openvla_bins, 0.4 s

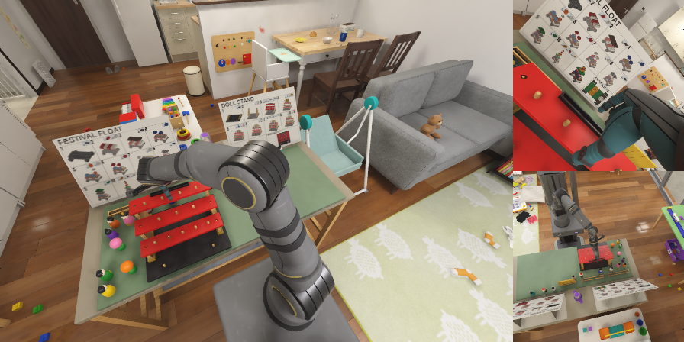R -309 61 676, 1 68 73, -40 -67 63, 48, tips 12 -2 105, 13 80 106, 5 36 63. Base. Camera 728, 0 -67 -74

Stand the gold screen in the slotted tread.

128 128 128 128 128 128 255 128 121 127 132 134 127 126 165 161 128 128 128
